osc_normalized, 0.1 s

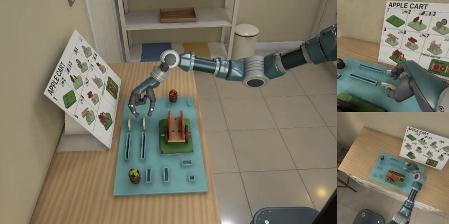R 705 -207 64, -1 53 -85, 100 2 0, 30, tips 15 24 124, 24 70 125, 7 70 125, -10 40 66, -22 39 59. Base. Camera 599 548 750, 1 -74 -67, -100 0 -2

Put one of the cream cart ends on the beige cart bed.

[-0.002, 0.003, -0.043, 0.000, 0.000, 0.000, 0.47, 0.000, 0.025, 0.000, 0.000, -0.025, 0.000, 0.000, -0.032, 0.000, 0.000, 0.000, 0.000, 0.000, 0.000, 0.000, 0.000, 0.000, 0.000]
